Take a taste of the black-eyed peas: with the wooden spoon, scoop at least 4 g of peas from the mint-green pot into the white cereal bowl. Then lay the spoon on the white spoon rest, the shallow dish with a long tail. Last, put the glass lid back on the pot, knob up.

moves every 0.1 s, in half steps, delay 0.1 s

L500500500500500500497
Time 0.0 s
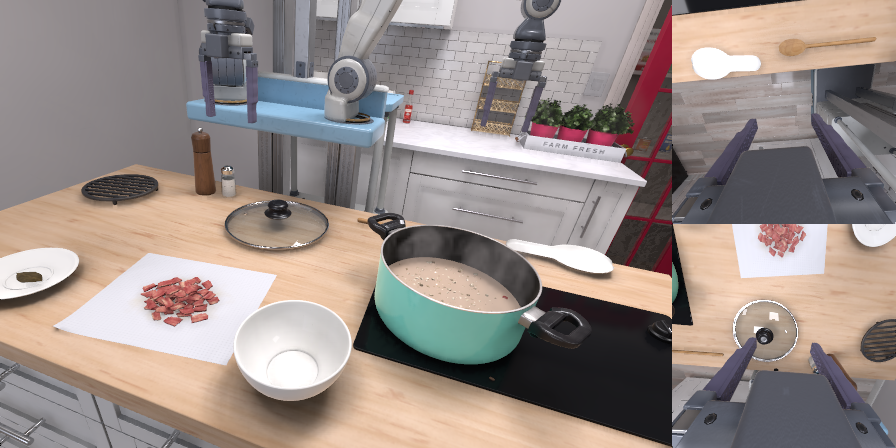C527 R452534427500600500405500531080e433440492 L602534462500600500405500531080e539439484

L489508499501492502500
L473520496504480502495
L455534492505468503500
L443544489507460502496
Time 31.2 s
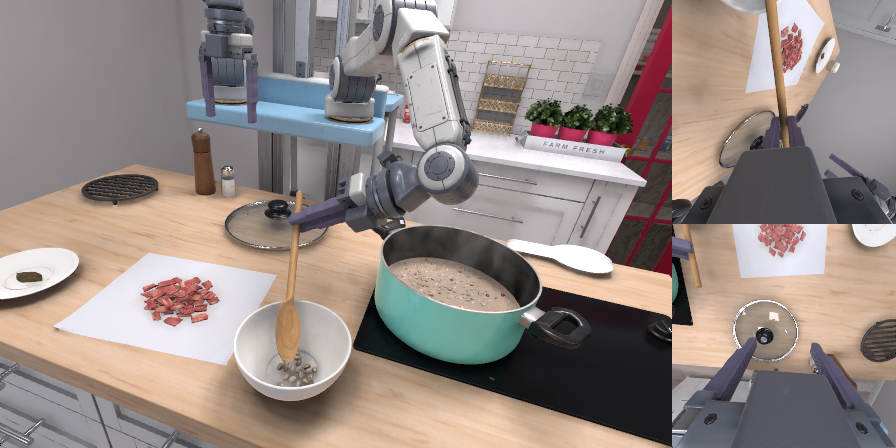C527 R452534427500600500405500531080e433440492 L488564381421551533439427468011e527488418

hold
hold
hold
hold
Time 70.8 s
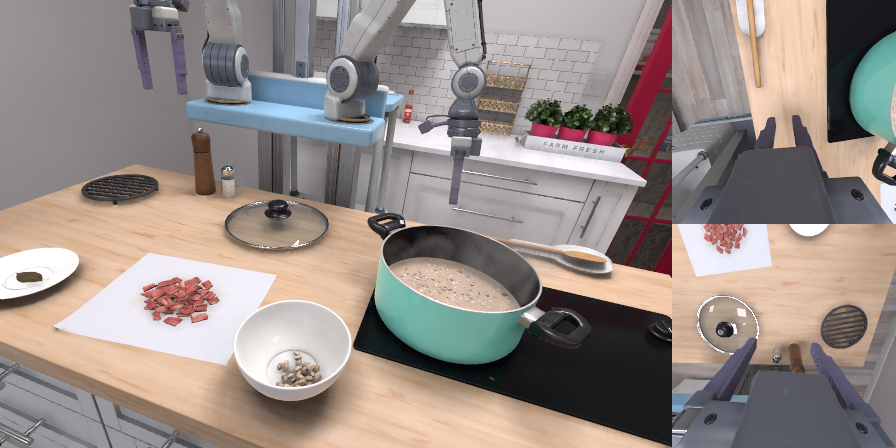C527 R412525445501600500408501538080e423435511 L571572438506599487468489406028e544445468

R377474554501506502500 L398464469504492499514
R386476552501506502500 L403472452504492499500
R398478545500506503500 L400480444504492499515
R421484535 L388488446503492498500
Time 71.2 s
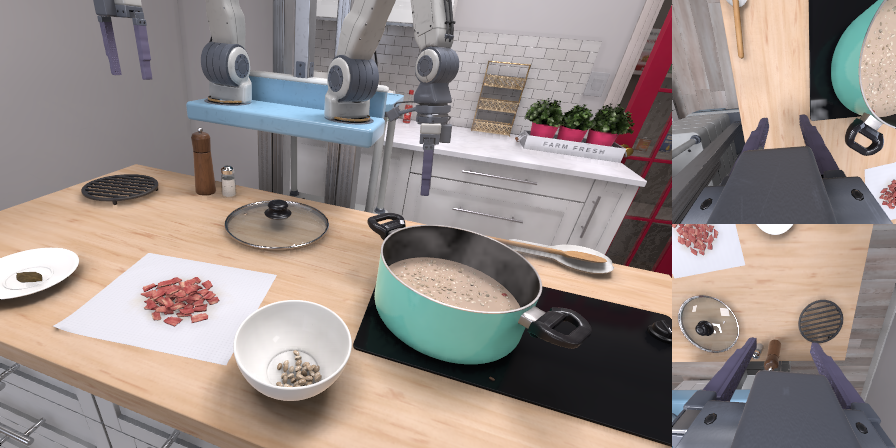C527 R391521454501600500409501542080e421434516 L553566432508599489471492404058e529439470

R445488524 L379496453502492499508
R470492514500502500500 L369502464502494499500
L364506477502494499504
L360510491502494499500
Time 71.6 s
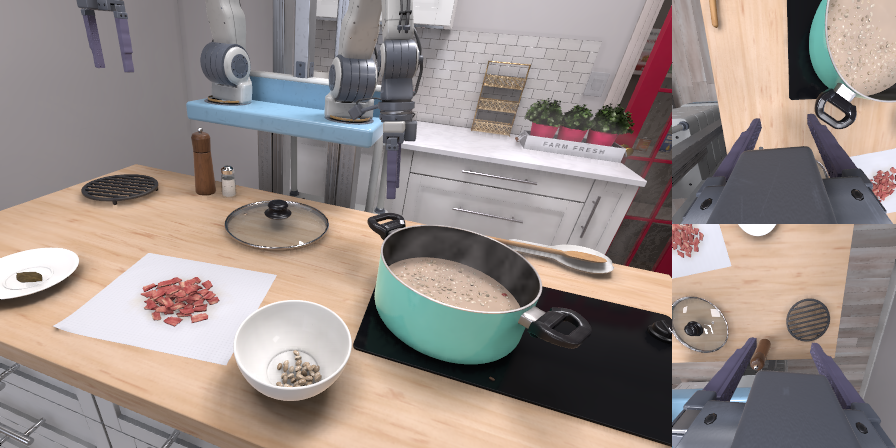C527 R382519458500600500410500543080e421434517 L533565424511599491475494403072e519439467

L360512504502492499500
L363514520503492500500
L364516534504492499500
R500500500 L368518546504492499500
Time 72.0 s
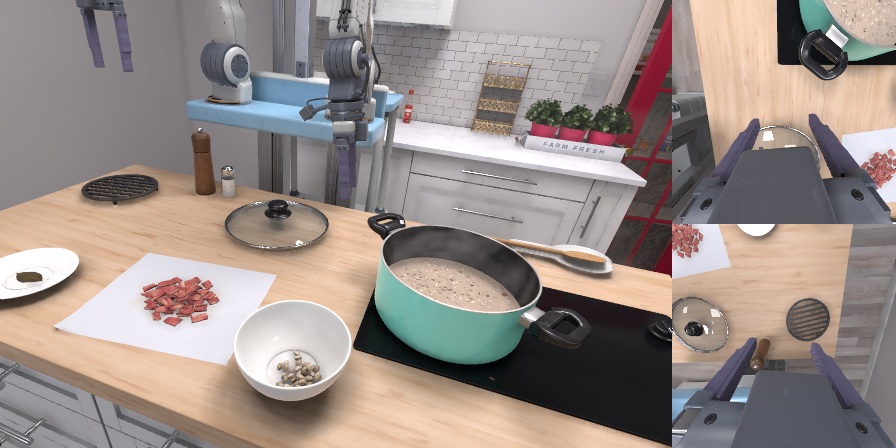C527 R382519458500600500410500544080e421434517 L509567425513599493478496403072e509439465

L372518558504492499500
L381520569504492499500
L390520574504492499500
L399524563504492499500
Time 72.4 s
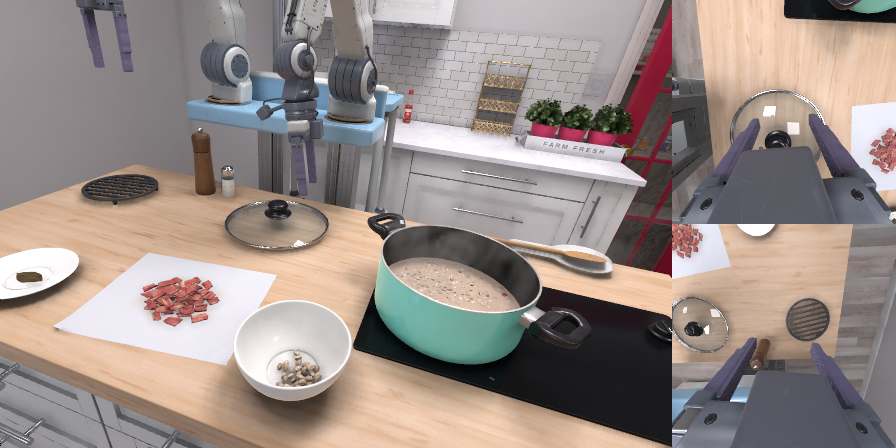C527 R382519458500600500410500544080e421434517 L488569434515599495482498402072e497440465

L407528541503492500500
L434536520503494500500
L462540507
R500500500 L487530503
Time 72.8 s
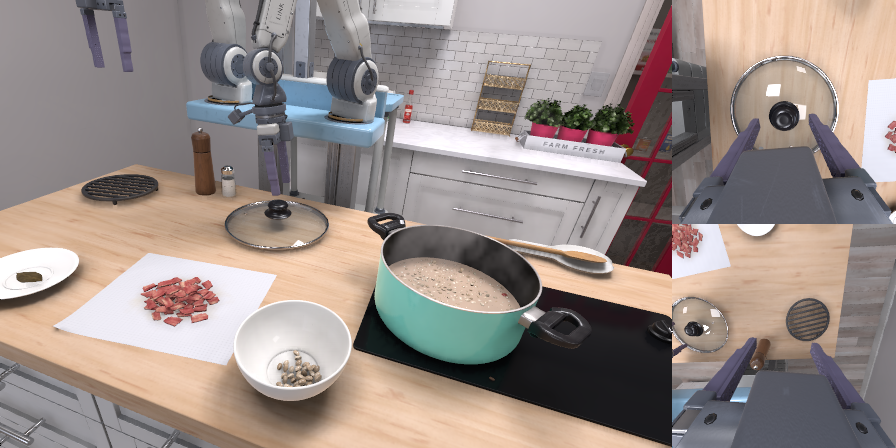C527 R382519458500600500410500544080e421434517 L474575441516599497485500401072e484445464

hold
hold
hold
hold
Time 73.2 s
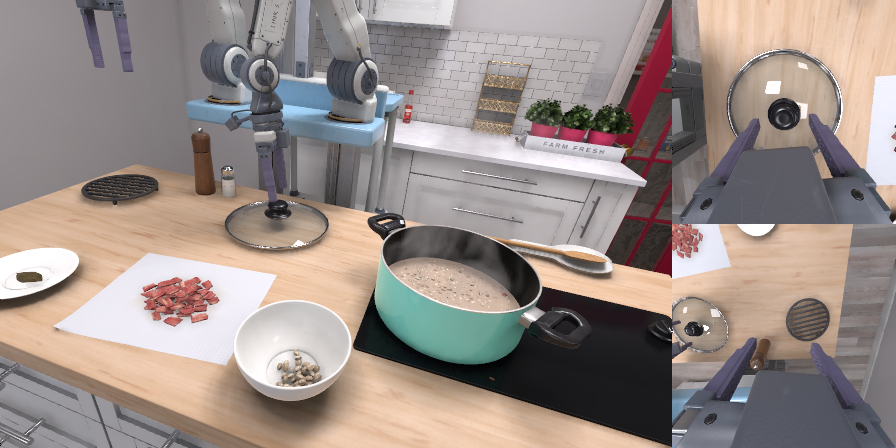C527 R382519458500600500410500544080e420434517 L473577441516599498486500401072e482446463

L500500500
hold
hold
hold
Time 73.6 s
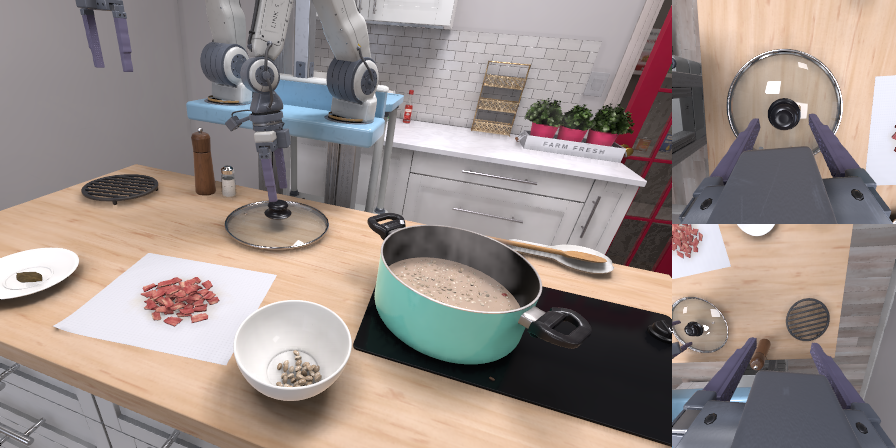C527 R382519458500600500410500544080e420434517 L473577441516599498486500401072e482446463

hold
hold
hold
hold
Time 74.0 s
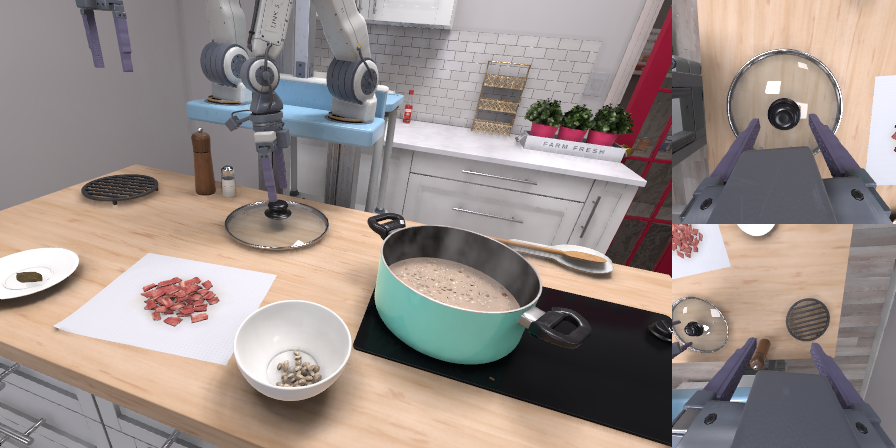C527 R382519458500600500410500544080e420434517 L473577441516599498486500401072e482446463

hold
hold
L500524500
L502546499500500500492
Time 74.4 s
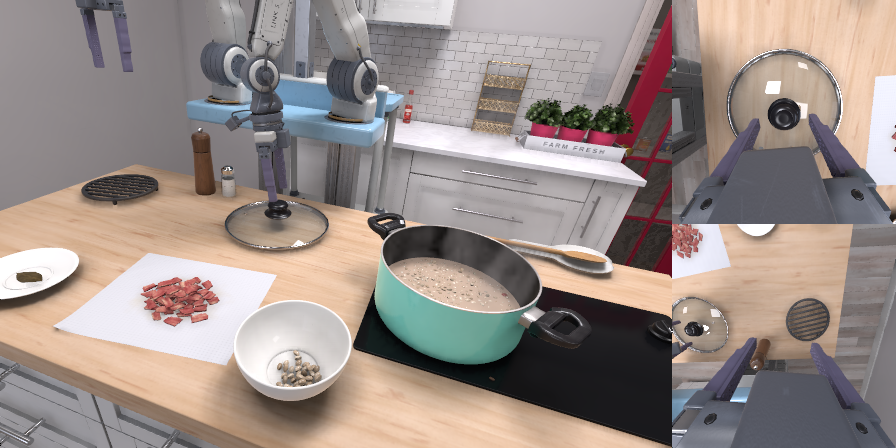C527 R382519458500600500410500544080e420434517 L473577441516599498486500401072e482446463

L502560499
L499552498
L498532501
hold
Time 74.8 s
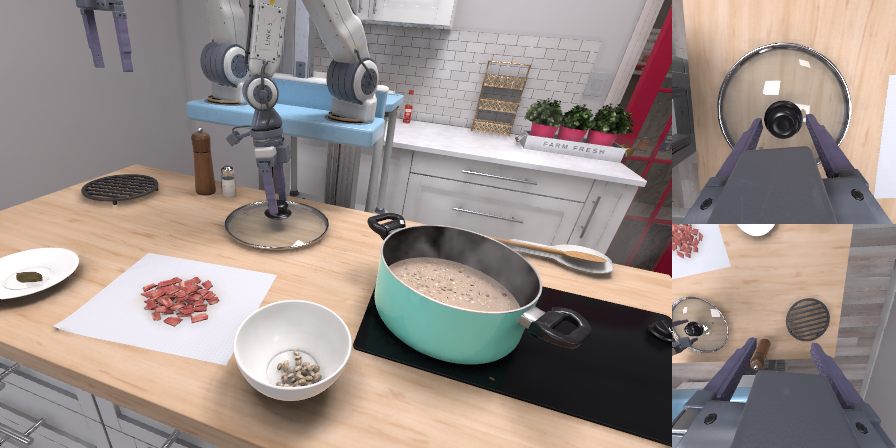C527 R382519458500600500410500544080e420434517 L473586441516599498486500401064e477452457

L500504500
L500500500500500500492
hold
hold
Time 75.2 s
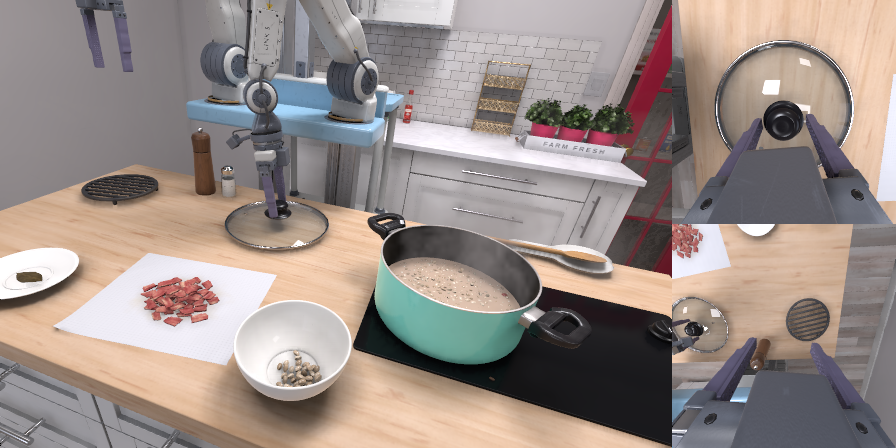C527 R382519458500600500410500544080e420434517 L473587441516599498486500401056e476453456

hold
L500500500500500500460
L500500500500500500460
L500500500500500500490
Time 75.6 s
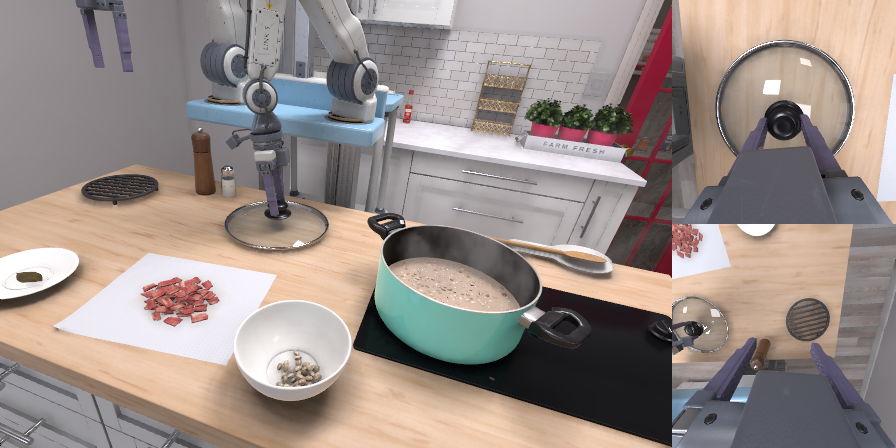C527 R382519458500600500410500544080e420434517 L473587441516599498486500401047e476453456

L500500500500500500490
L500500500500500500490
hold
hold
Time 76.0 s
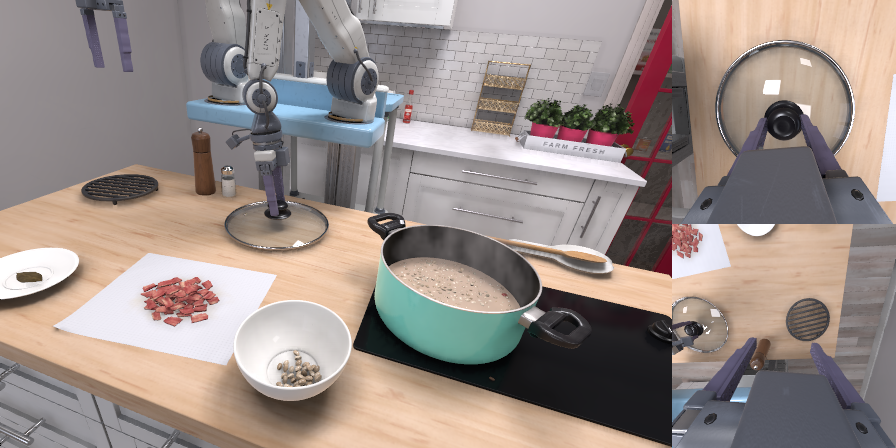C527 R382519458500600500410500544080e420434517 L473587441516599498486500401048e476453456

hold
hold
hold
hold
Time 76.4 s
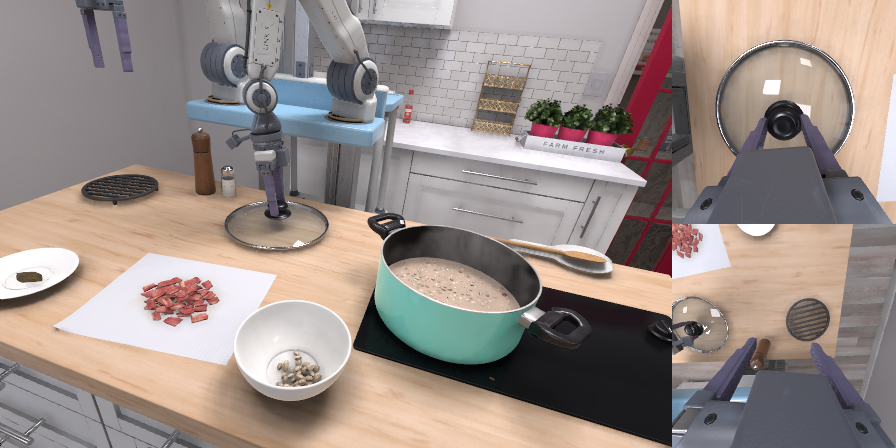C527 R382519458500600500410500544080e420434517 L473587441516599498486500401048e476453456

hold
hold
hold
hold
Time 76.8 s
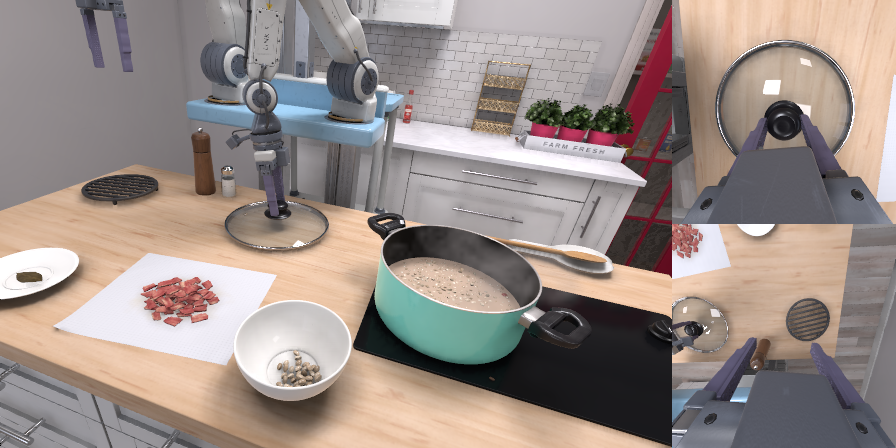C527 R382519458500600500410500544080e420434517 L473587441516599498486500401048e476453456

hold
hold
hold
hold
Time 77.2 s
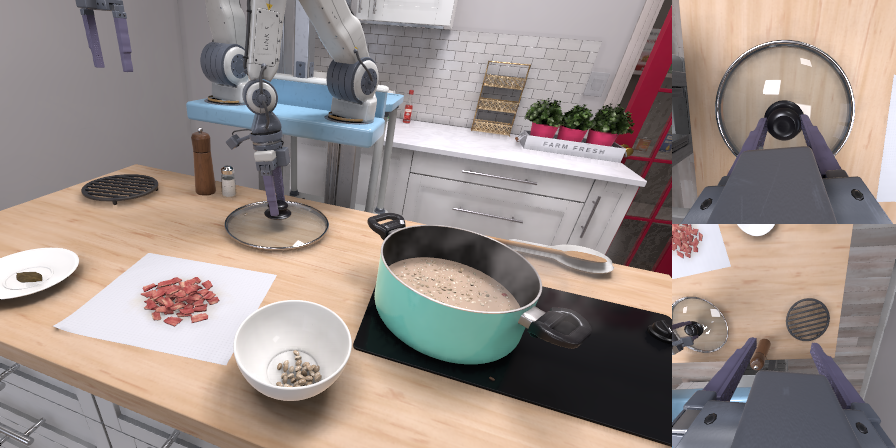C527 R382519458500600500410500544080e420434517 L473587441516599498486500401048e476453456

hold
hold
hold
hold
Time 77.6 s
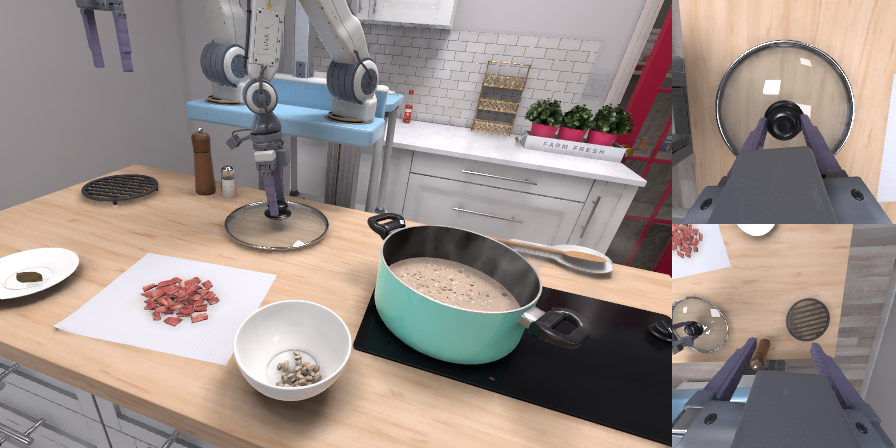C527 R382519458500600500410500544080e420434517 L473587441516599498486500401048e476453456

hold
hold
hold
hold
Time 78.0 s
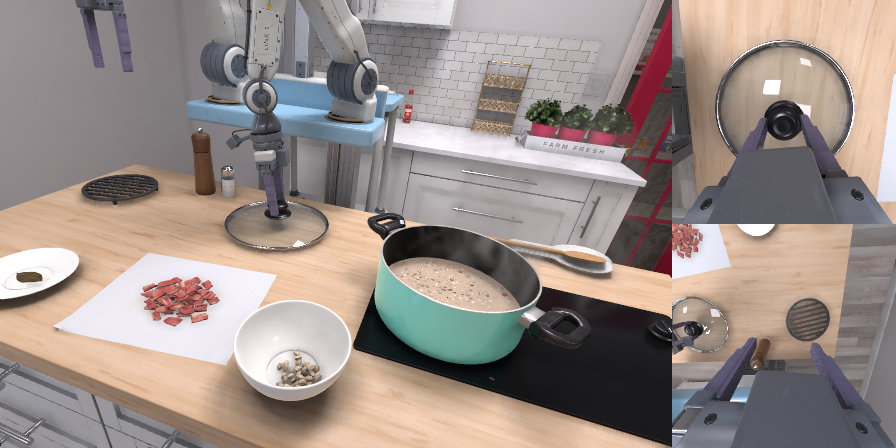C527 R382519458500600500410500544080e420434517 L473587441516599498486500401048e476453456

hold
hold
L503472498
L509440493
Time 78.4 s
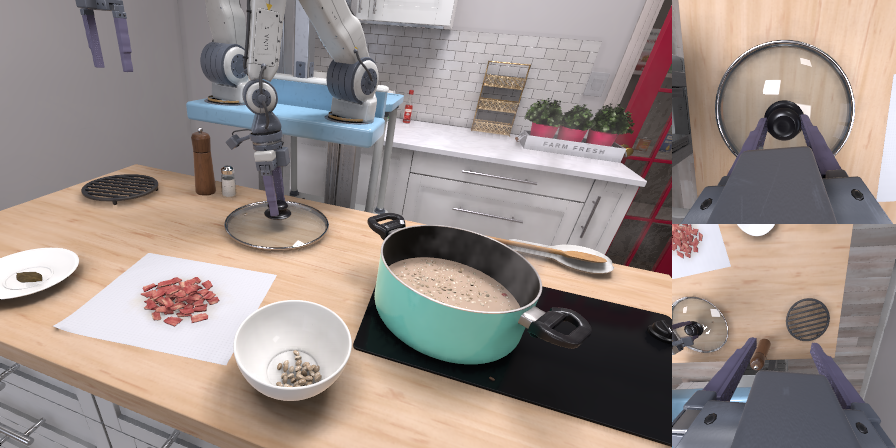C527 R382519458500600500410500544080e420434517 L473587441516599498486500401048e476453456

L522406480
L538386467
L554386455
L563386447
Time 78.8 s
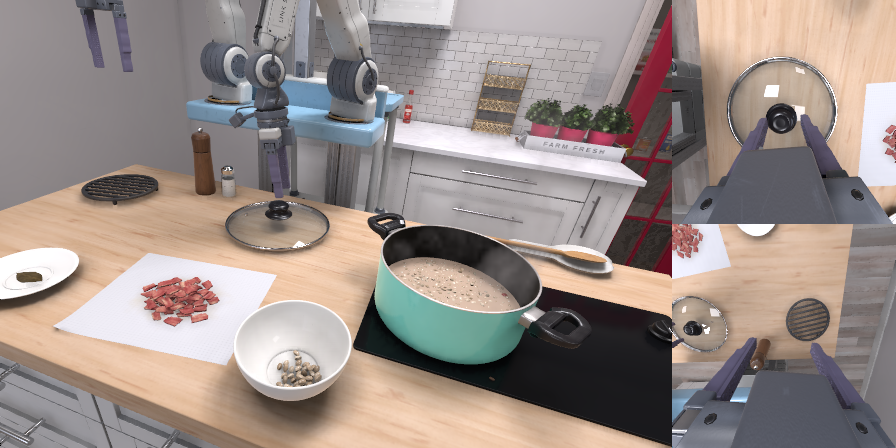C527 R382519458500600500410500544080e420434517 L477572437515599498486500401041e486445463

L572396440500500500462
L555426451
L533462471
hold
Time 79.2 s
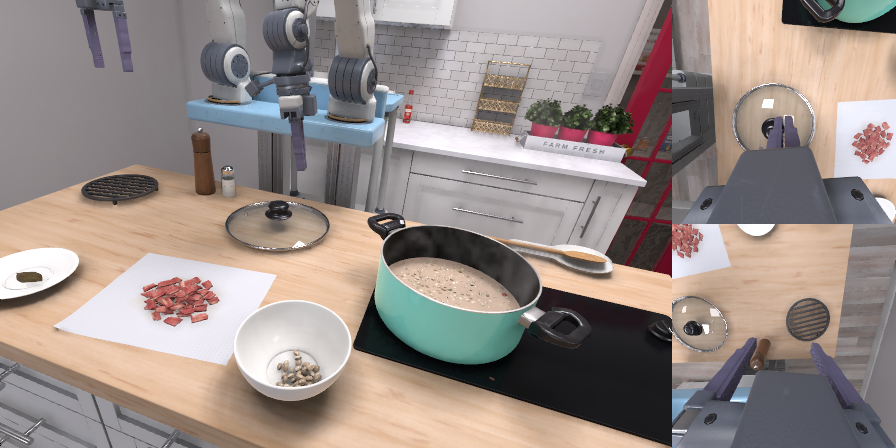C527 R382519458500600500410500544080e420434517 L488556428514599498486500401000e500438472

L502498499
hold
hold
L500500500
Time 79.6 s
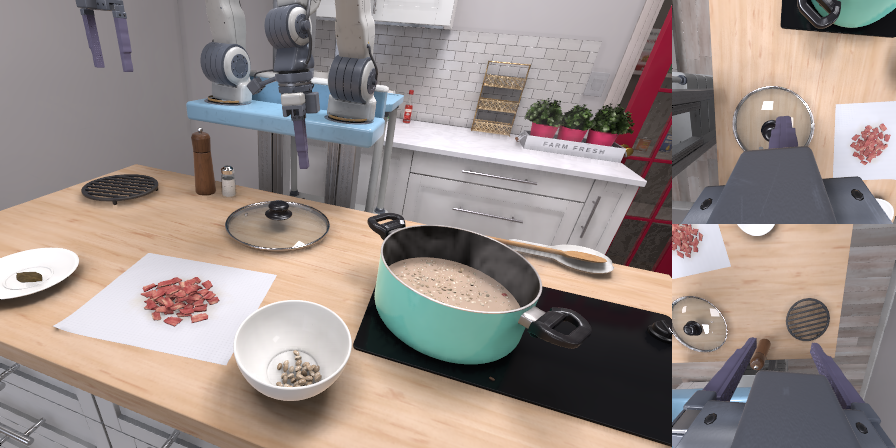C527 R382519458500600500410500544080e420434517 L488556428515599498486500401000e501438472

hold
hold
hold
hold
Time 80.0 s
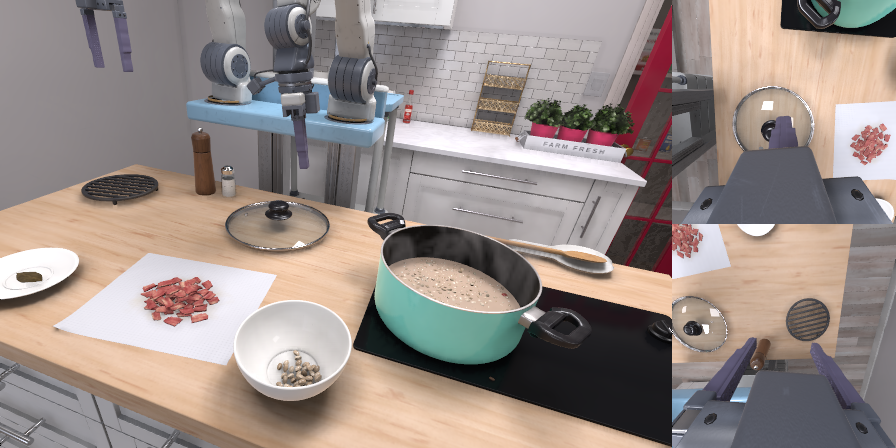C527 R382519458500600500410500544080e420434517 L488556428515599498486500401000e501438472

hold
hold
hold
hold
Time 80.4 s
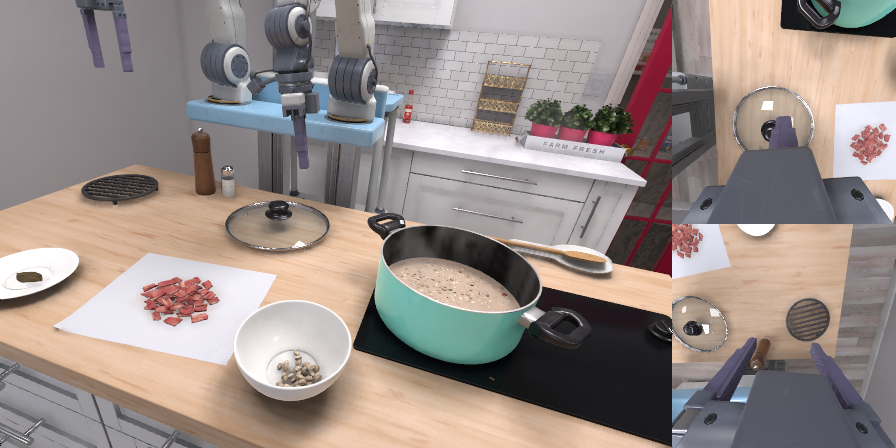C527 R382519458500600500410500544080e420434517 L488556428515599498486500401000e501438472

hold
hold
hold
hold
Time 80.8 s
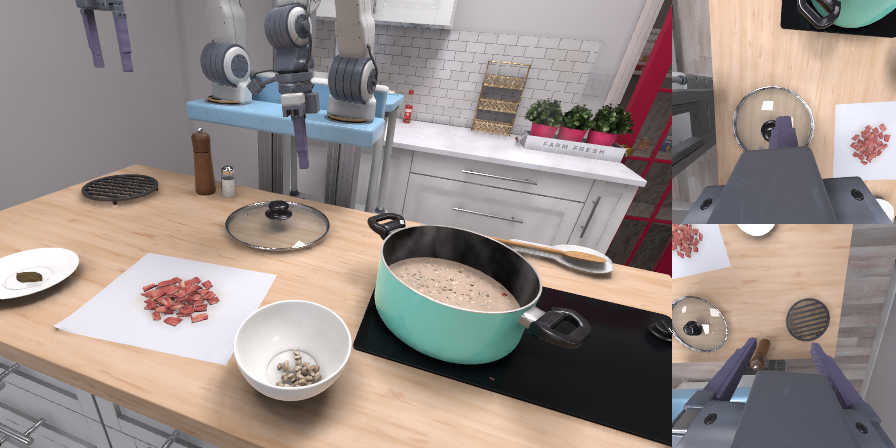C527 R382519458500600500410500544080e420434517 L488556428515599498486500401000e501438472

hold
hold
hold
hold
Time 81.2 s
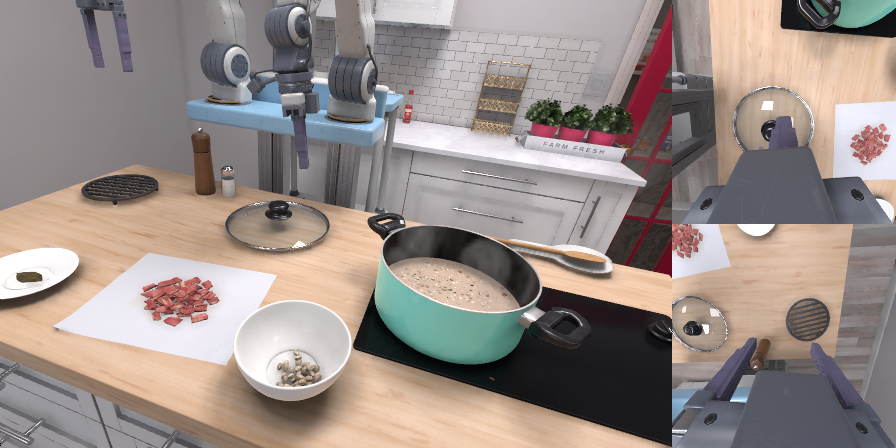C527 R382519458500600500410500544080e420434517 L488556428515599498486500401000e501438472

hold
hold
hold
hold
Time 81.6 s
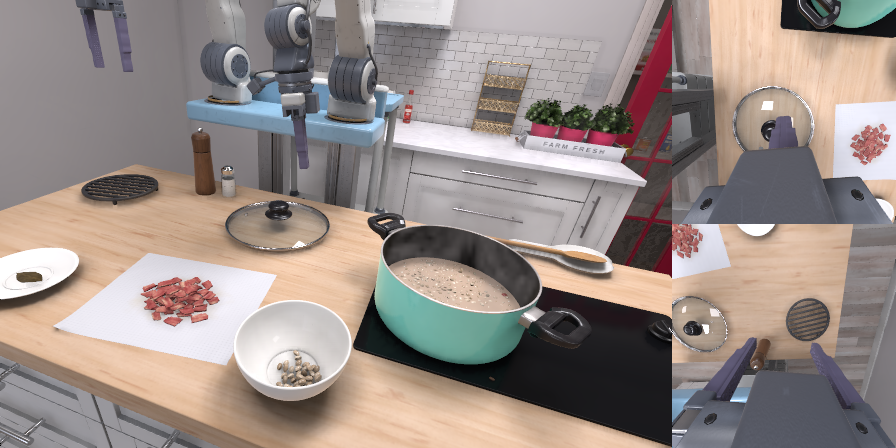C527 R382519458500600500410500544080e420434517 L488556428515599498486500401000e501438472

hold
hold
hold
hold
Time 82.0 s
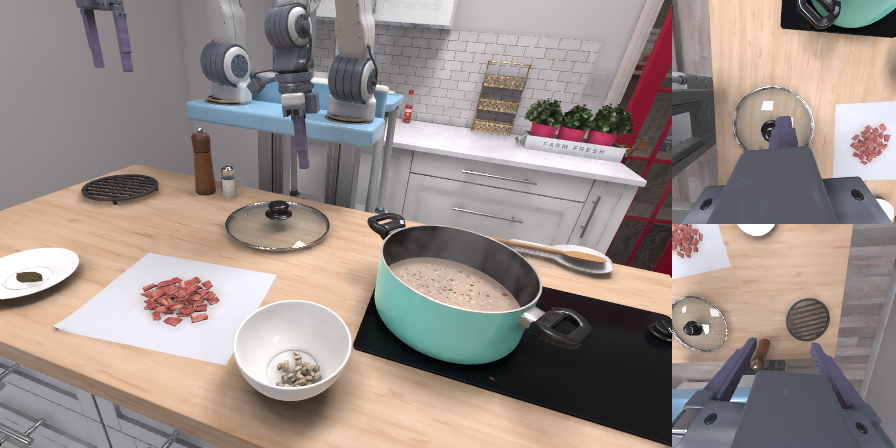C527 R382519458500600500410500544080e420434517 L488556428515599498486500401000e501438472

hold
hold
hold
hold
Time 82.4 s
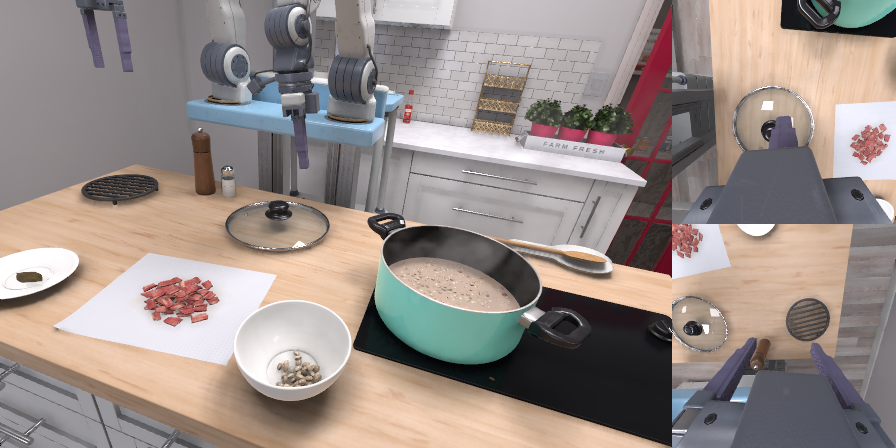C527 R382519458500600500410500544080e420434517 L488556428515599498486500401000e501438472

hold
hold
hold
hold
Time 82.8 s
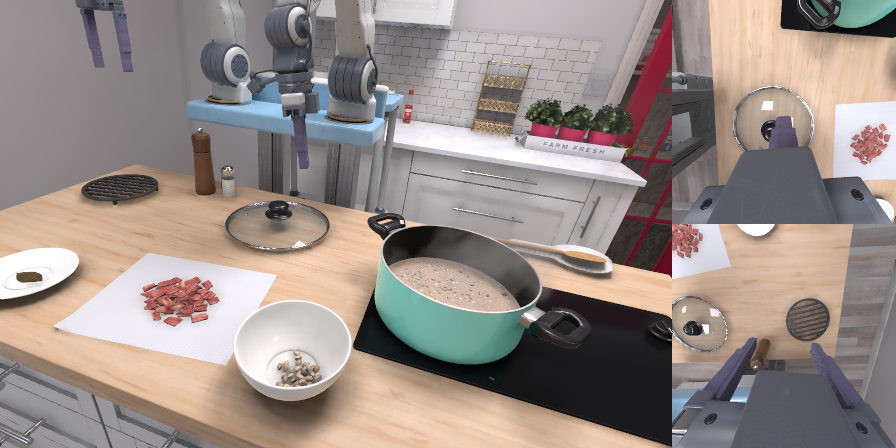C527 R382519458500600500410500544080e420434517 L488556428515599498486500401000e501438472

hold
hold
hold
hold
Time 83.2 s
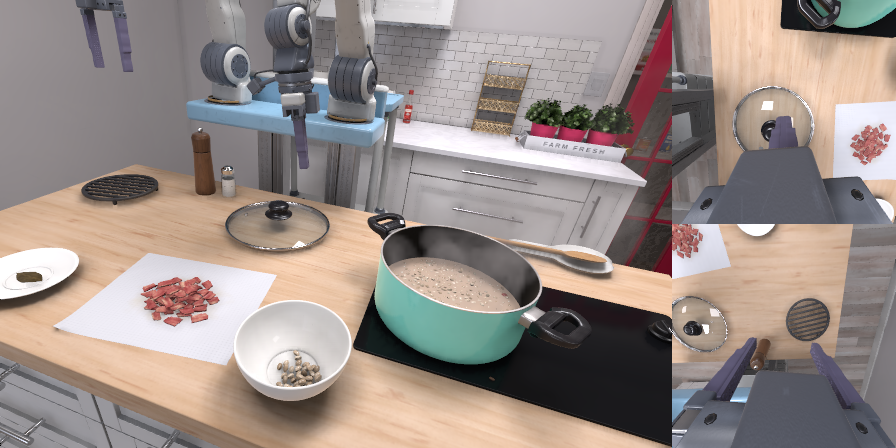C527 R382519458500600500410500544080e420434517 L488556428515599498486500401000e501438472

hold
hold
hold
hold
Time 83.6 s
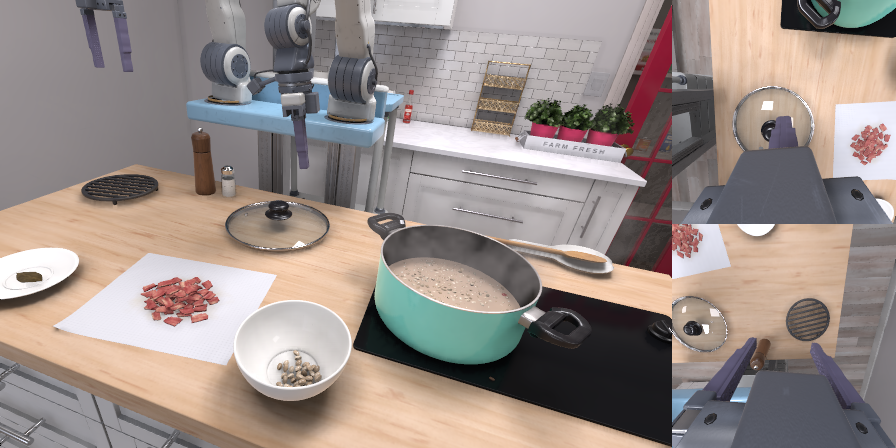C527 R382519458500600500410500544080e420434517 L488556428515599498486500401000e501438472

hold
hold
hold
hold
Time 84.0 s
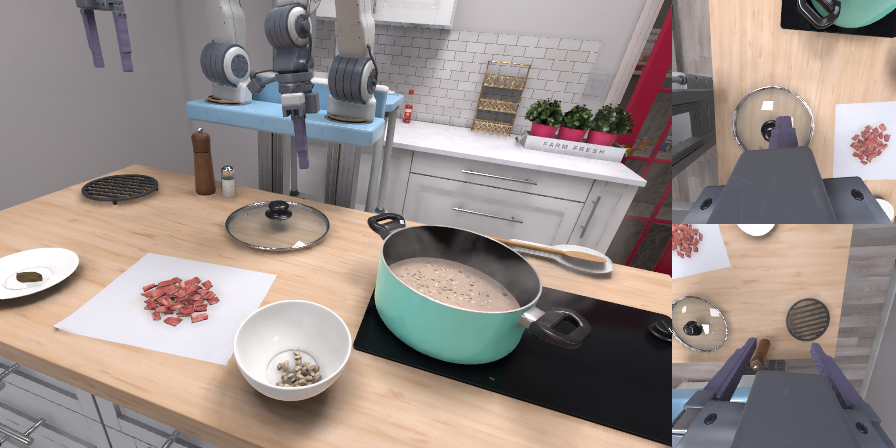C527 R382519458500600500410500544080e420434517 L488556428515599498486500401000e501438472

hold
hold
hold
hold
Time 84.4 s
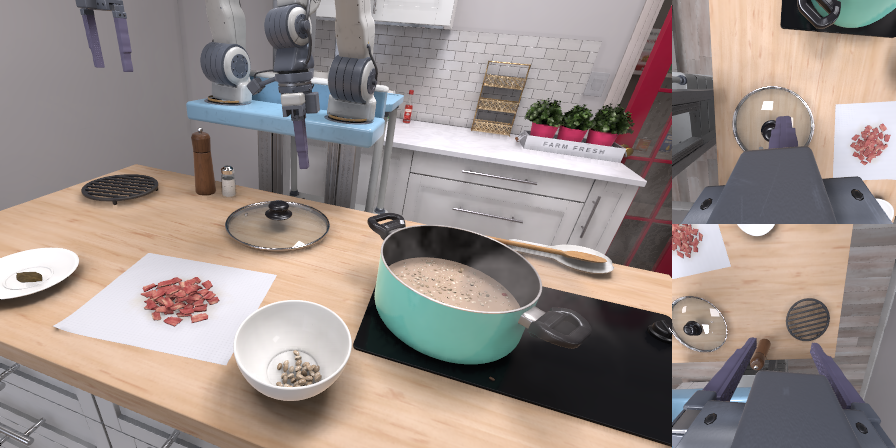C527 R382519458500600500410500544080e420434517 L488556428515599498486500401000e501438472

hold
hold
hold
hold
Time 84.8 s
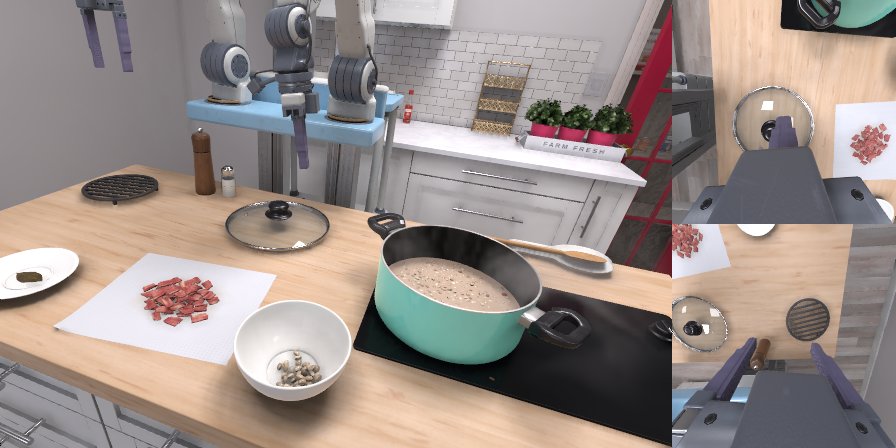C527 R382519458500600500410500544080e420434517 L488556428515599498486500401000e501438472

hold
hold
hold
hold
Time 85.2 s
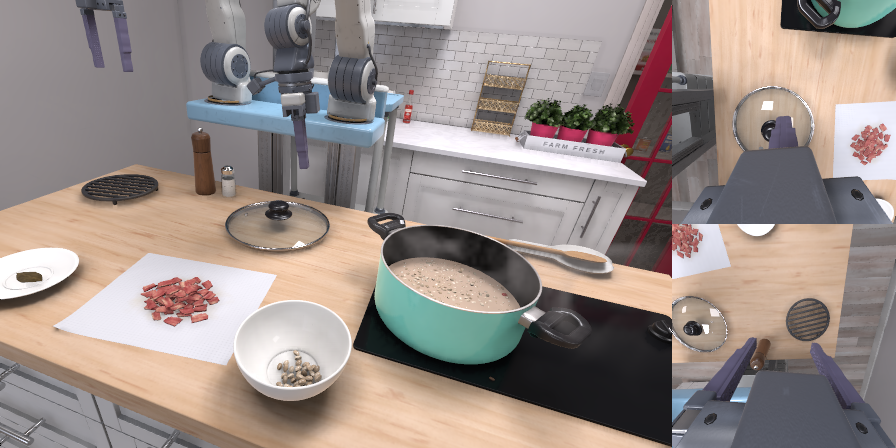C527 R382519458500600500410500544080e420434517 L488556428515599498486500401000e501438472

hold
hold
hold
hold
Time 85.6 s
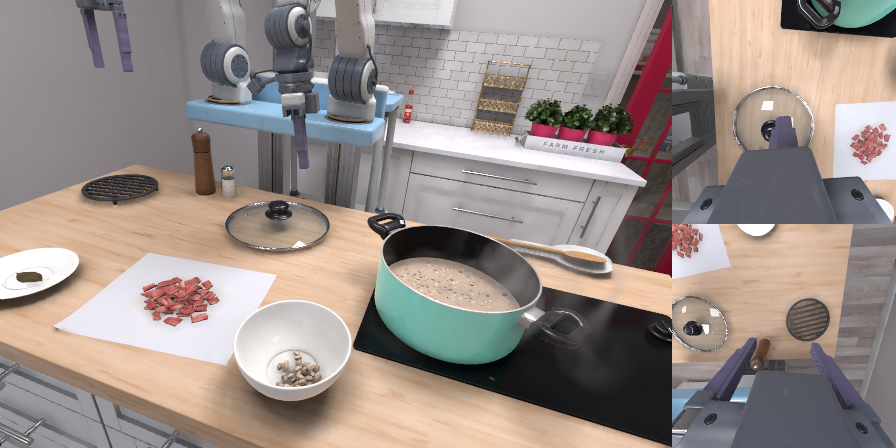C527 R382519458500600500410500544080e420434517 L488556428515599498486500401000e501438472

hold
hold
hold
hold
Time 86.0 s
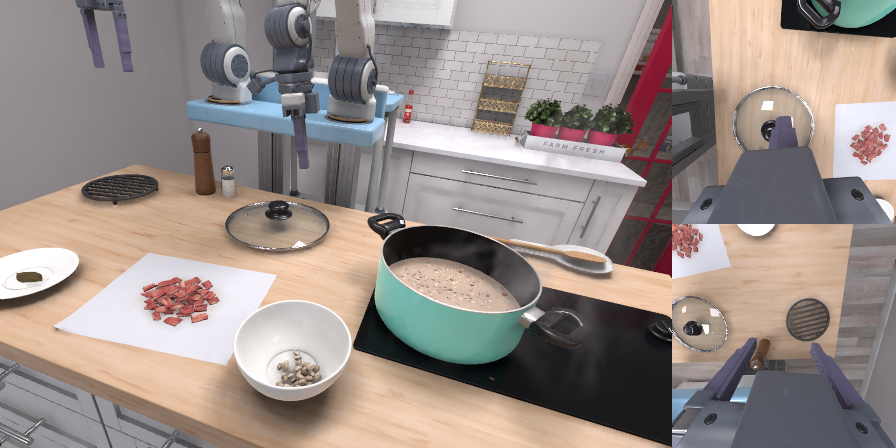C527 R382519458500600500410500544080e420434517 L488556428515599498486500401000e501438472

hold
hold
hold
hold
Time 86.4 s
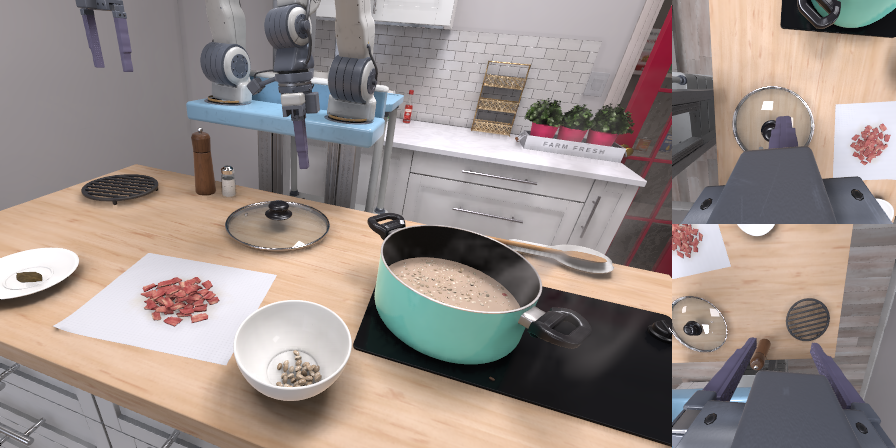C527 R382519458500600500410500544080e420434517 L488556428515599498486500401000e501438472

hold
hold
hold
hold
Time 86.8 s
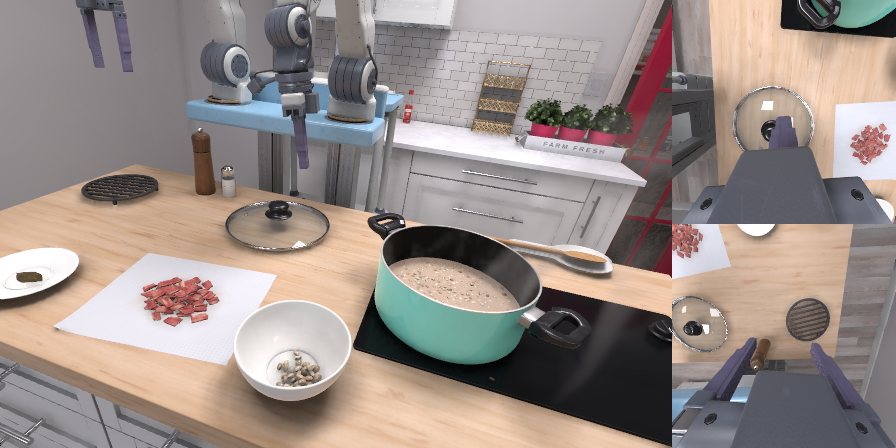C527 R382519458500600500410500544080e420434517 L488556428515599498486500401000e501438472

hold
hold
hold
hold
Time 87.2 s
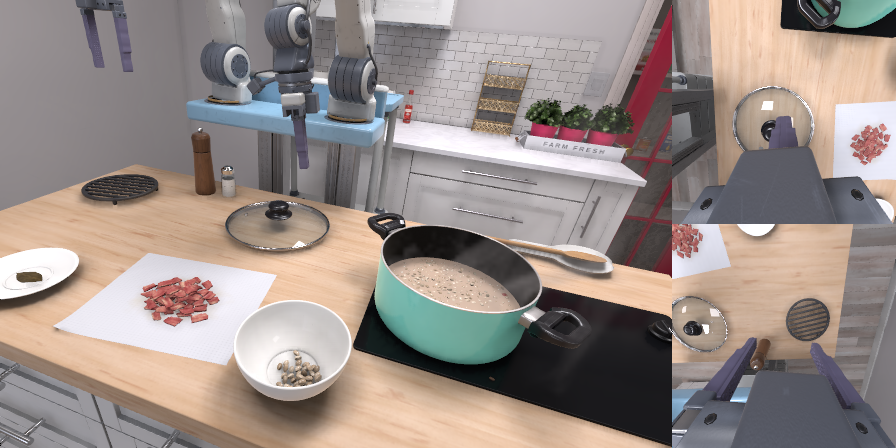C527 R382519458500600500410500544080e420434517 L488556428515599498486500401000e501438472

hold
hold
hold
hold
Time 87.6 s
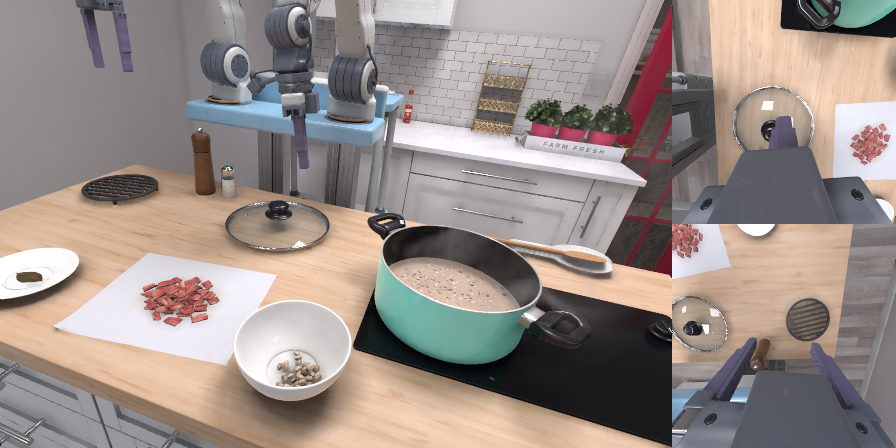C527 R382519458500600500410500544080e420434517 L488556428515599498486500401000e501438472

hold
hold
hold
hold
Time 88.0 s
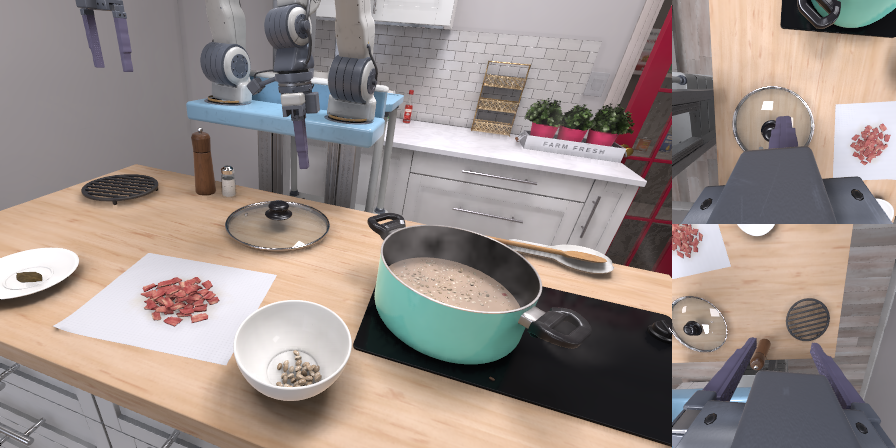C527 R382519458500600500410500544080e420434517 L488556428515599498486500401000e501438472

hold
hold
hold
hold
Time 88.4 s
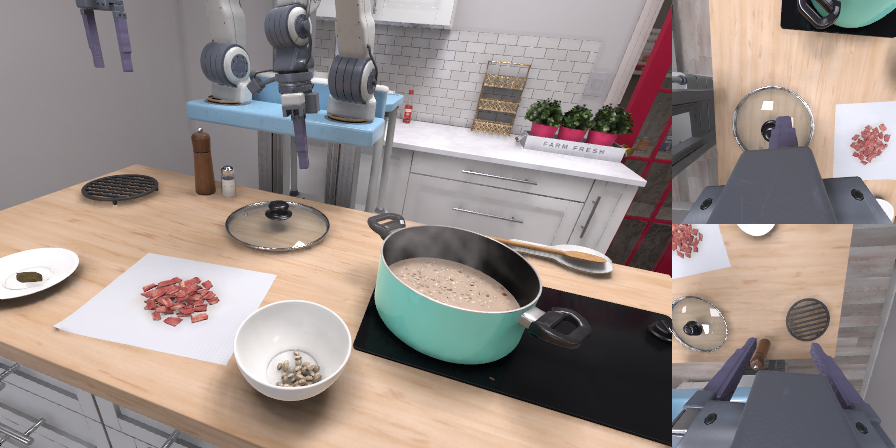C527 R382519458500600500410500544080e420434517 L488556428515599498486500401000e501438472

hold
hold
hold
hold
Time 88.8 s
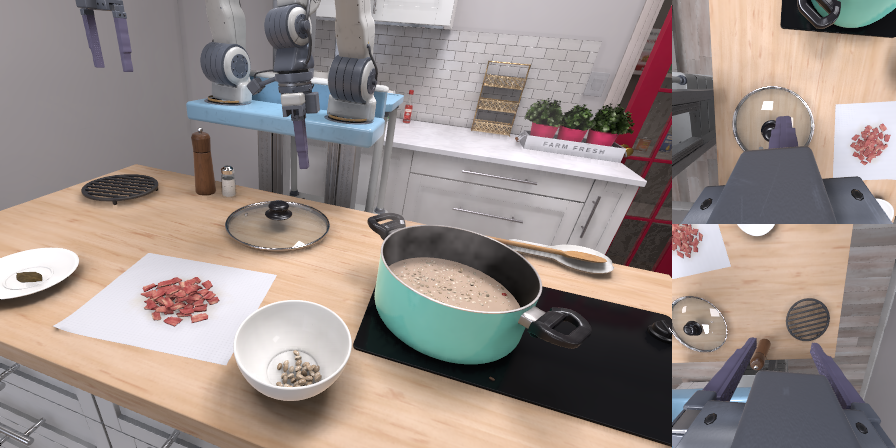C527 R382519458500600500410500544080e420434517 L488556428515599498486500401000e501438472

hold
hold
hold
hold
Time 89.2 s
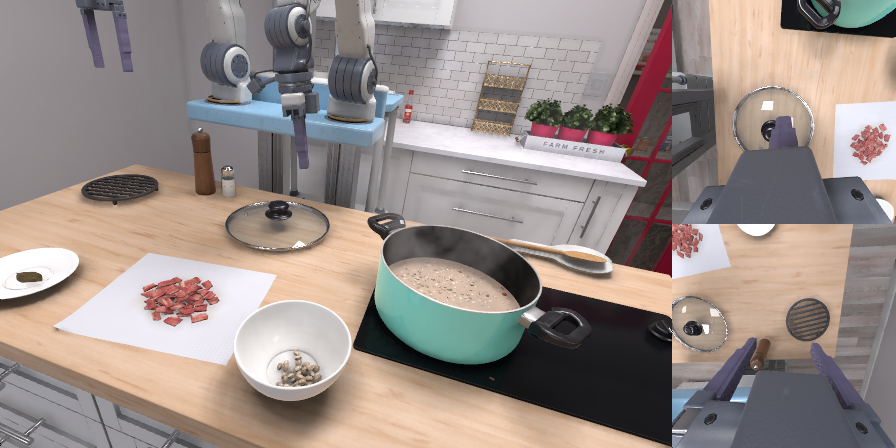C527 R382519458500600500410500544080e420434517 L488556428515599498486500401000e501438472

hold
L487518510500490500517
L473540524500480500540
L454568539500470500534
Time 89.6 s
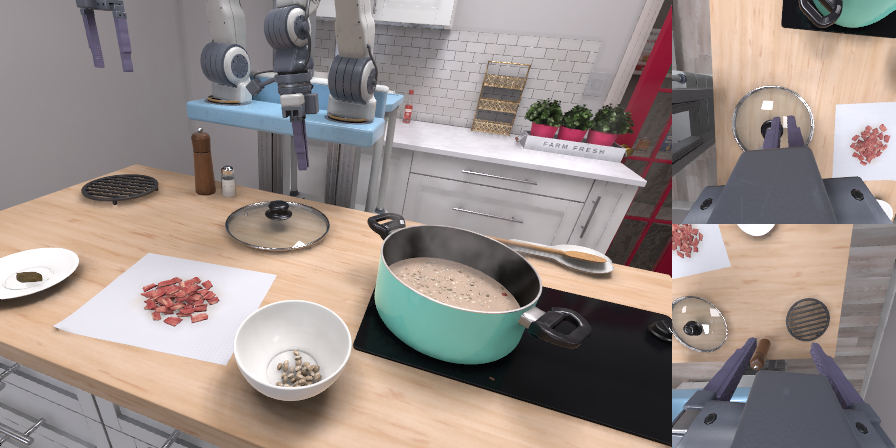C527 R382519458500600500410500544080e420434517 L487557428515599498488500401024e501438472

L445582549500464500525
L443584550500462500500
L448578547500464500508
L459560535500470500500
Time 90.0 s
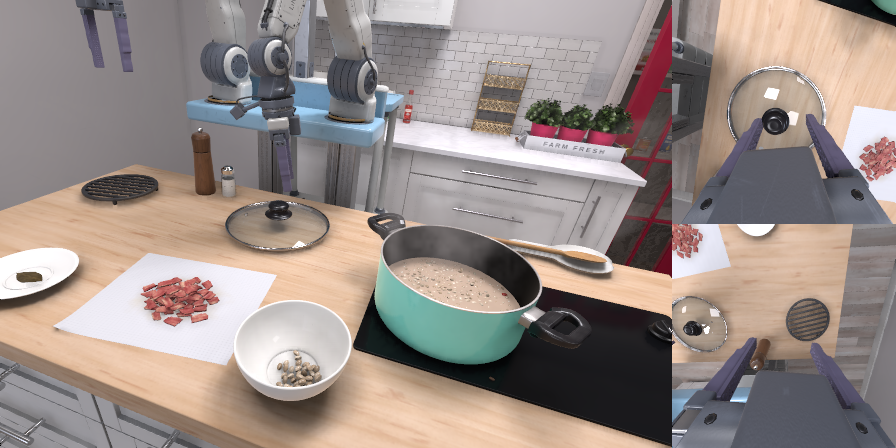C527 R382519458500600500410500544080e420434517 L478570436516599501508500400072e491442465

L472542525500478500500
L483522514
L492510506
hold
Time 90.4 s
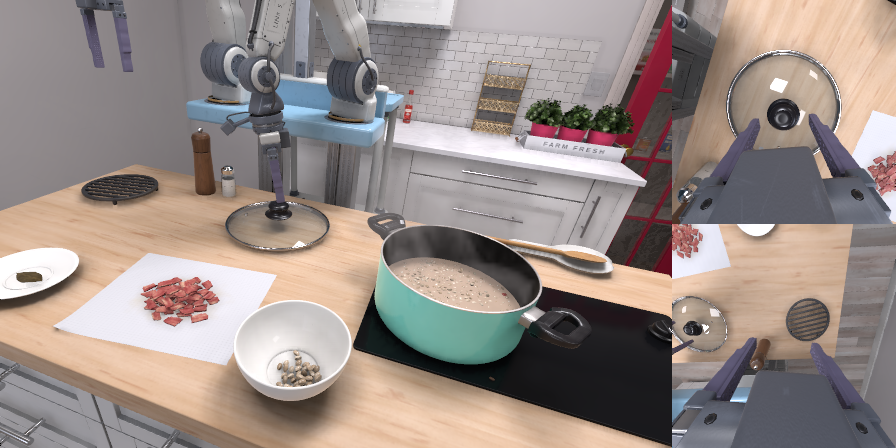C527 R382519458500600500410500544080e420434517 L474577440516599503520500402072e483447461

hold
hold
hold
hold
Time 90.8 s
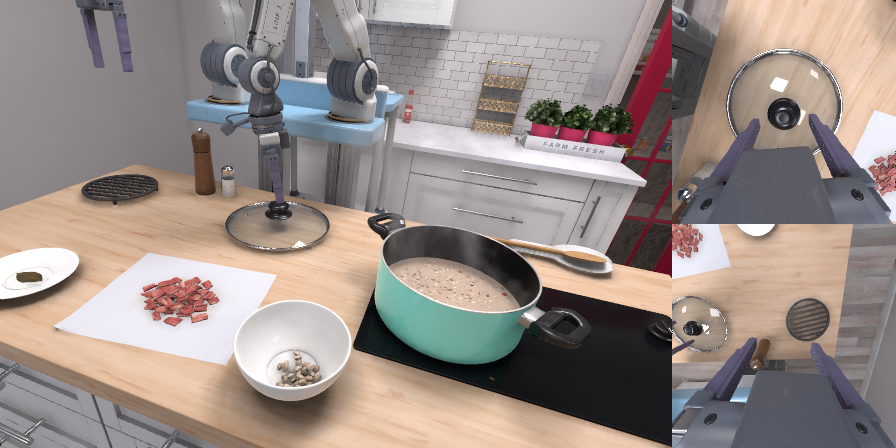C527 R382519458500600500410500544080e420434517 L473577440516599503520500402072e483447460

hold
hold
hold
hold
